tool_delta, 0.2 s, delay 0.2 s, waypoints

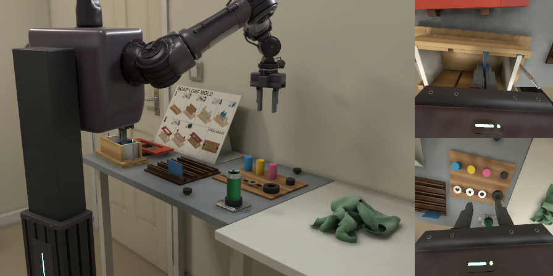R 204 298 1537, 0 100 0, 85 0 -53, 43. L -345 498 1802, 0 100 0, 61 0 -79, 3. Base. Camera 570, 0 25 97, 100 0 0

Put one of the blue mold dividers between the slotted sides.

R500499500500500500500 L500500501500500500511 B500501500
